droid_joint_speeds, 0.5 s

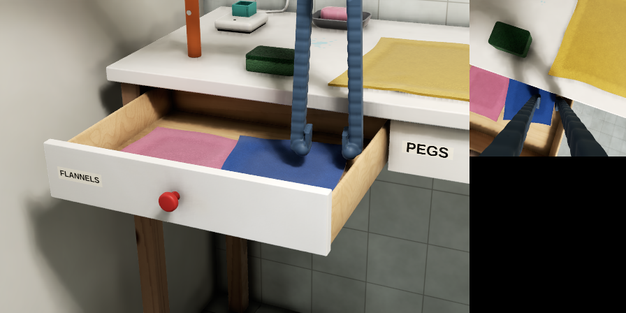R joints -17 66 70 2 44 -41, 871 259 787, 1 2 -100, 84 -54 0, 53. Torso joints 261. Camera 344 -820 1314, 29 86 -42, 94 -33 -3

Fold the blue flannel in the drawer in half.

[0.00, 0.09, -0.06, 0.00, -0.02, -0.02, 0.72, 0.000]
